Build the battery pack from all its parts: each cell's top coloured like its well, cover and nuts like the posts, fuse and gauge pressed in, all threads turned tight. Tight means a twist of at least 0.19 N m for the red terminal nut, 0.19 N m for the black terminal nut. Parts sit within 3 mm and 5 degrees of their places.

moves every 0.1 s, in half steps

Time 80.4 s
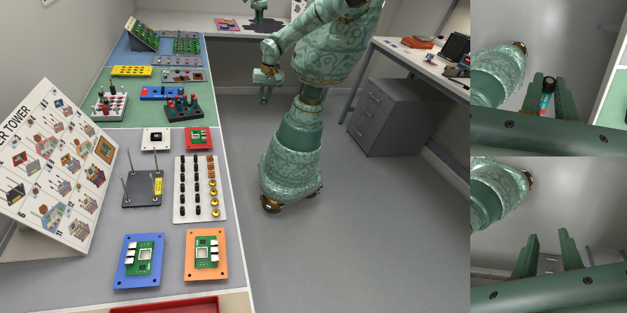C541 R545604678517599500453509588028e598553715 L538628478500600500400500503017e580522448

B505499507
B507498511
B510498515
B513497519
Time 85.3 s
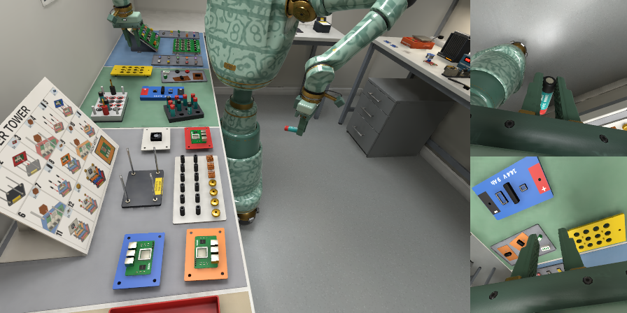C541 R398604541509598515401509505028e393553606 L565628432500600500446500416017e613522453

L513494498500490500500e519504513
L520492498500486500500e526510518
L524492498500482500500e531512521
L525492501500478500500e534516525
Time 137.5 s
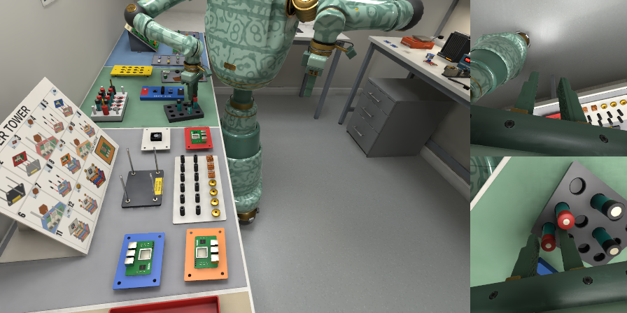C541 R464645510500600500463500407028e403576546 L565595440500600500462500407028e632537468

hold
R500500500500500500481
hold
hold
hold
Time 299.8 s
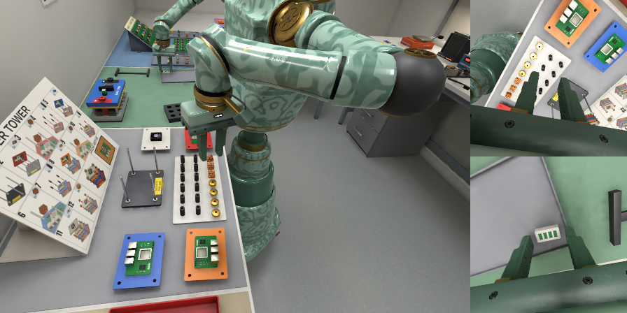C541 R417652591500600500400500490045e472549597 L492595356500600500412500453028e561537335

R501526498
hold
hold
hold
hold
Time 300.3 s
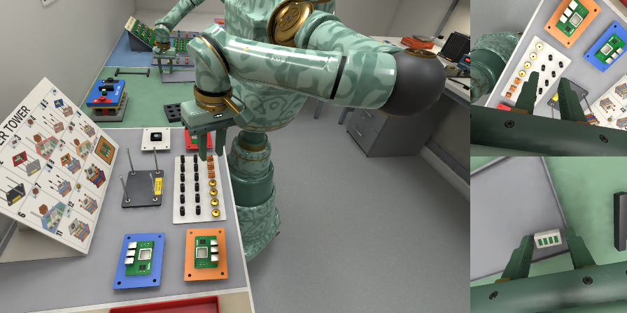C541 R418654591500600500400500490045e471551596 L492595356500600500412500453028e561537335

R500500500500500500478
hold
hold
hold
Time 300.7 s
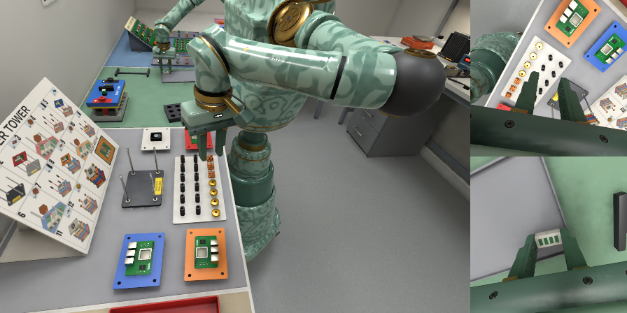C541 R417654591500600500400500490033e471551596 L492595356500600500412500453028e561537335

R499494497
R494472487
R487450472500498500500
R475450444
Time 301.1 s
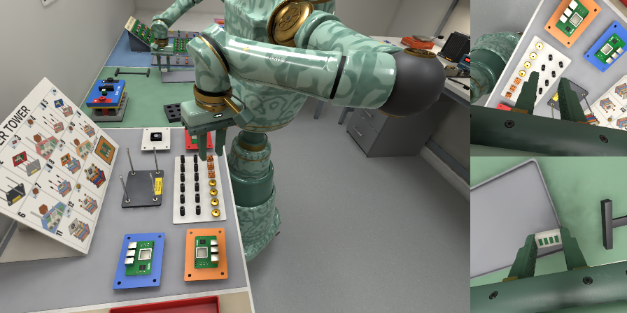C541 R415648587500600500401500489033e472549597 L492595356500600500412500453028e561537335

R464462421
R456470408500498500500
R454474407
R454474407500498500500
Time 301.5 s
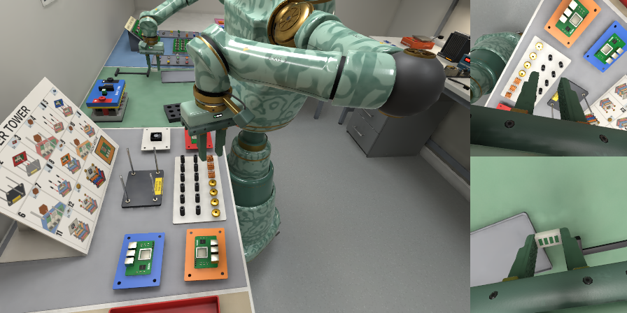C541 R406642568500600501401500488033e466551594 L492595356500600500412500453028e561537335

R457472406
R457472406498498499500e444508461
R456472408
R454472407500496500500
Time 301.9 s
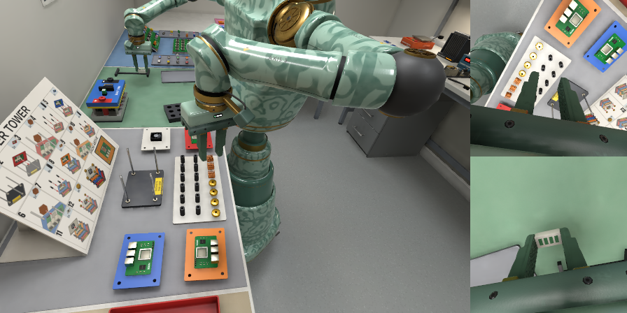C541 R397636548500600500401500487033e455553586 L492595356500600500412500453028e561537335

R457474406
R457472406
R459472407499498502500
R456472408
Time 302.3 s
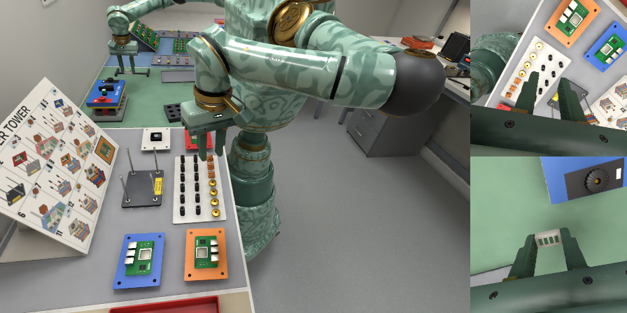C541 R388630528500600500401500485033e443554574 L492595356500600500412500453028e561537335

R456472408500498500500
R456472408500498500500
R458476409
R464494421499498502500
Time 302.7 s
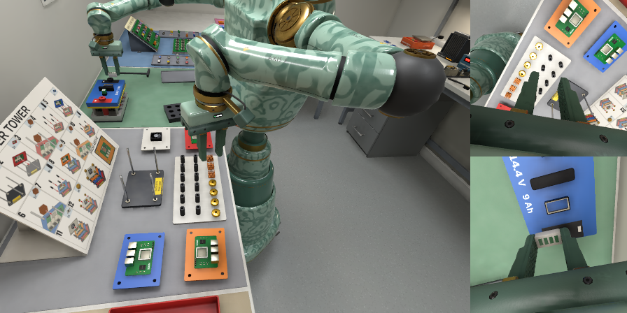C541 R379625509500600500401500484033e433554558 L492595356500600500412500453028e561537335

R471508439
R484510467
R493504489
hold
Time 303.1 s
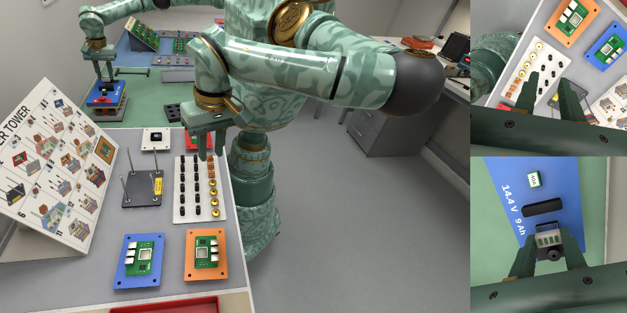C541 R376627503500600500401500484033e430556549 L492595356500600500412500453028e561537335

hold
R502498501
hold
R502508501
R502524501503500499500
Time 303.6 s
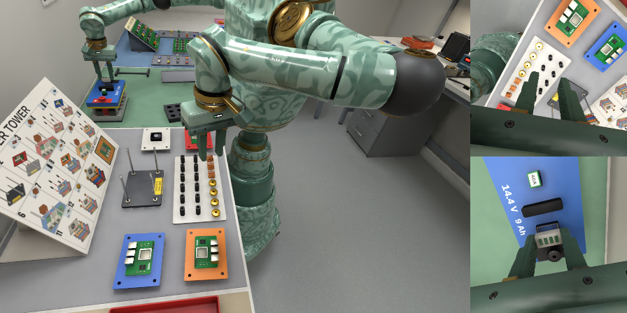C541 R376628503500600500401500484033e430556549 L492595356500600500412500453028e562537335

R500534500
R501530498
R502524501
R502528501
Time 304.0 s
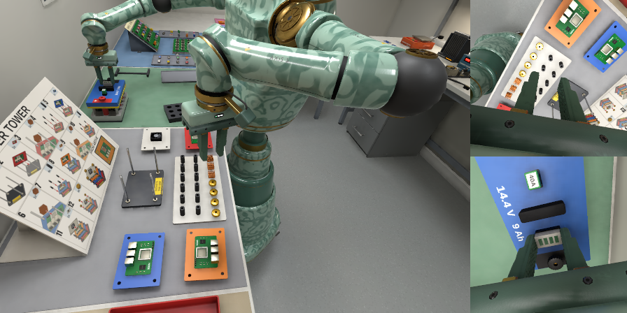C541 R376633503499600501401500484033e430558547 L493595356500600500412500453028e561537335

R500530500
hold
hold
hold
R500512500
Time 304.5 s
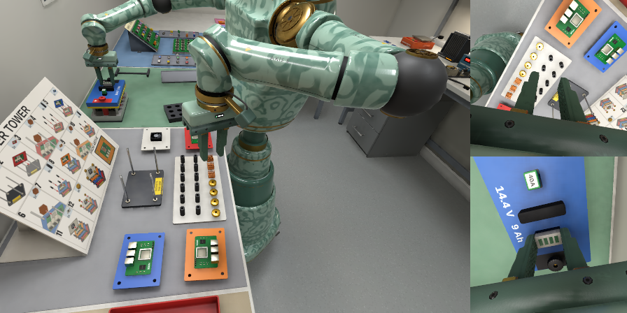C541 R376633503500600501401500484033e430559546 L493595356500600500412500453028e561537335

R500500500
R500496500
hold
hold
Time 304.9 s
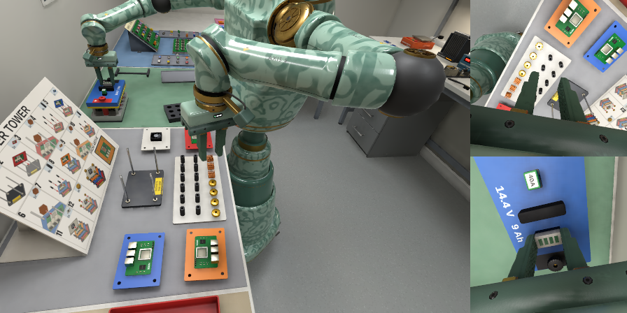C541 R376633503500600501401500484033e430559547 L492595356500600500412500453028e562537335

R500496500500500500510
R500496500500500500509
R500498500
hold
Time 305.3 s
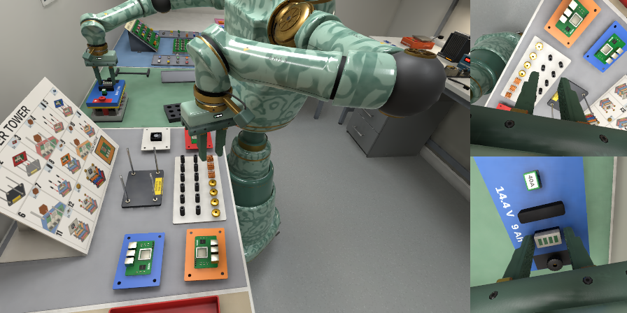C541 R376632503500600501401500484042e430558547 L492595356500600500412500453028e562537335

R500494500
R502472501
R502444501
R503420503
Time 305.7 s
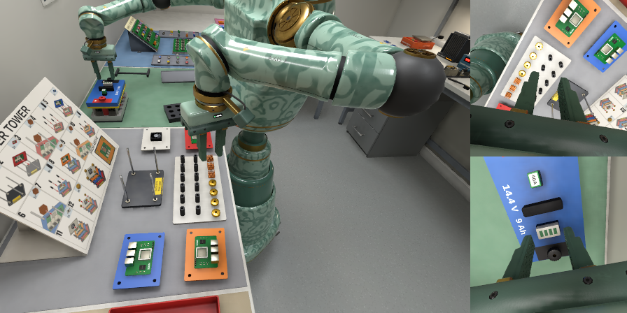C541 R376624503500600501401500484042e430555548 L492595356500600500412500453028e561537335

R509410505
R527418518
R546434531
R565454544
